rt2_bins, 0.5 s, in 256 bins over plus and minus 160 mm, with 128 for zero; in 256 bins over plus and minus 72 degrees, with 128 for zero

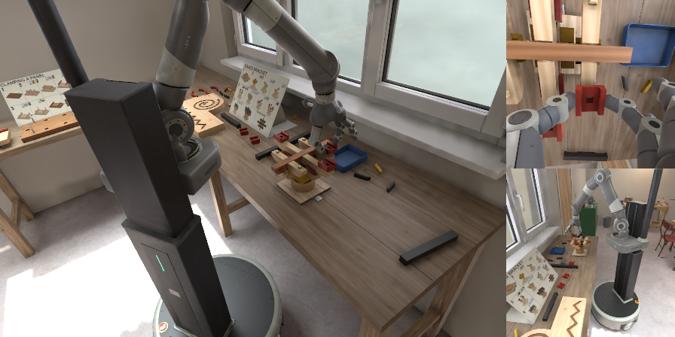R 351 -402 197, 11 -6 -99, 86 -50 12, 36, tips 0 -32 175, 30 94 176, 0 28 177, -30 94 176. Base. Camera -518 -621 754, 69 43 -58, 45 -89 -11

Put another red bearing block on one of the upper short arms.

0 128 128 121 128 128 128 220 128 128 128 128 128 128 128 128 128 128 128 128 128 128 128
